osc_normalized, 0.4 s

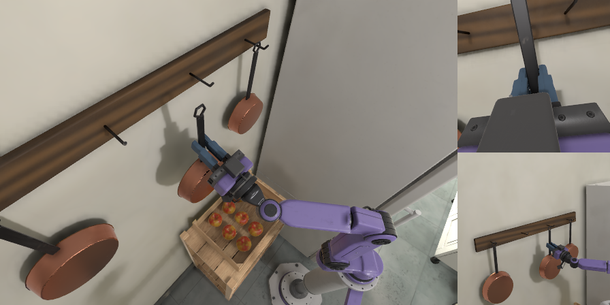R 575 144 1523, 94 -18 29, -19 -98 1, 18. Camera 355 404 1966, 28 -50 -82, -86 -51 2

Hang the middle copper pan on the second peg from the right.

[0.000, -0.435, -0.002, 0.000, 0.000, 0.000, 1.00]
